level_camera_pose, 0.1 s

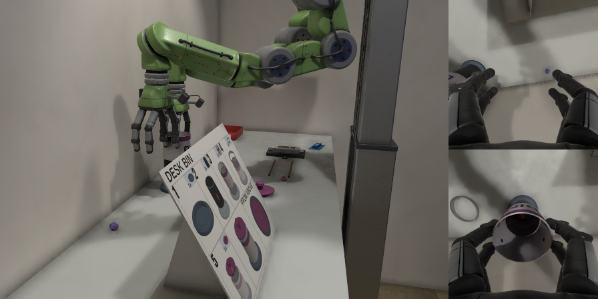R -146 303 1254, 0 100 0, -22 0 -97, 75, tips 19 -47 147, 18 44 147, -18 44 147, -18 -47 146. L -171 254 1023, -3 100 1, -42 0 -91, 96, tips 19 56 147, 18 -56 147, -18 -55 147, -18 56 147. Base. Camera 465, 0 26 97, 100 -2 0
R463576563500600500478500403075t500500500i500500500m500500500r500500500 L457563506497600501458500409096t500500500i500500500m500500500r500500500 B500500500

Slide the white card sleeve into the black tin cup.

R463577564500600500478500403061t500512499i500477497m500477497r500528496
